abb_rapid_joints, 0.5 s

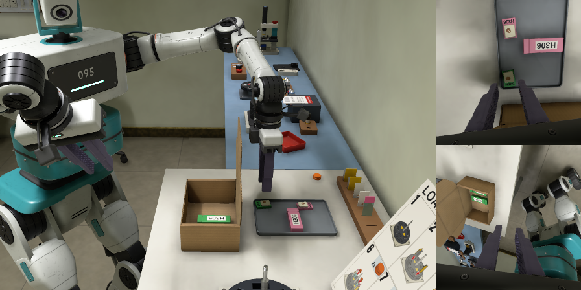R joints 103 56 -80 85 -48 100 -89, 436 -215 289, -19 57 -80, -80 -57 -21, 26. L joints 105 33 -116 79 -74 76 82, 546 221 78, 0 0 -100, 66 -75 0, 38. Torso joints 298. Base. Camera 1034 -665 680, -53 73 -44, 81 59 0
T_ROB_R: MoveAbsJ [102.7,55.8,-80.2,84.7,-47.8,99.7,-88.7], vmax, fine, tool0;
T_ROB_R: g_MoveTo 25.5;
T_ROB_L: MoveAbsJ [105.4,33.5,-116.0,79.0,-73.7,75.8,82.1], vmax, fine, tool0;
T_ROB_L: g_MoveTo 37.5;
Set_torso [297.7];
Set_base [0.0,0.0,0.0];

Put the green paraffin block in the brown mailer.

T_ROB_L: MoveAbsJ [100.6,32.3,-117.3,77.7,-76.4,71.0,83.5], vmax, fine, tool0;
T_ROB_L: g_MoveTo 34.5;
Set_base [-0.3,0.0,0.0];
